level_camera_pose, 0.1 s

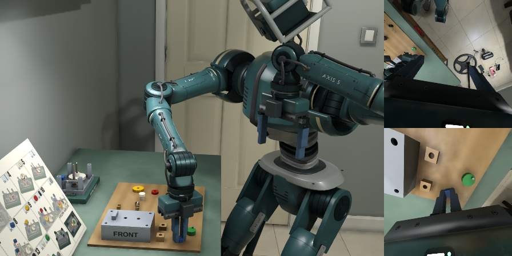R -14 647 1096, -1 100 0, 88 1 48, 11. L 219 357 1026, 0 100 0, 60 0 -80, 110. Base. Camera 671, 1 30 95, 100 -3 0
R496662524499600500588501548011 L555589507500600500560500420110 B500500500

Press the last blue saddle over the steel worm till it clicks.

R496660524499600500588501548000
